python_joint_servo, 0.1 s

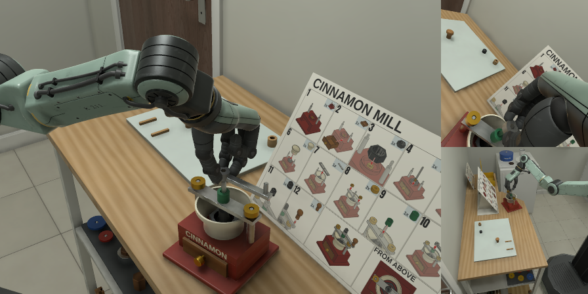R joints 67 59 54 37 -99 -66, 477 -604 195, 3 -2 -100, 98 17 2, 14, tips 19 39 148, 31 72 150, 8 72 149, -13 51 68. Torso joints 588. Base. Camera 47 -1087 668, 55 63 -55, 75 -66 0
arm.servo_j([1.166, 1.024, 0.949, 0.651, -1.733, -1.159])
arm.gripper.move(0.014)
arm.move_thumb(0.019, 0.039, 0.148)
arm.move_index(0.031, 0.072, 0.150)
arm.move_middle(0.008, 0.072, 0.149)
arm.move_ring(-0.013, 0.051, 0.068)
torso.move(0.588)
base.move(0.000, 0.000, 0.000)

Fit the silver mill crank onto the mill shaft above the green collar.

arm.servo_j([1.167, 1.021, 0.947, 0.651, -1.728, -1.163])
arm.gripper.move(0.000)
arm.move_thumb(0.022, 0.056, 0.143)
arm.move_index(0.029, 0.061, 0.146)
arm.move_middle(0.007, 0.065, 0.146)
arm.move_ring(-0.013, 0.051, 0.067)
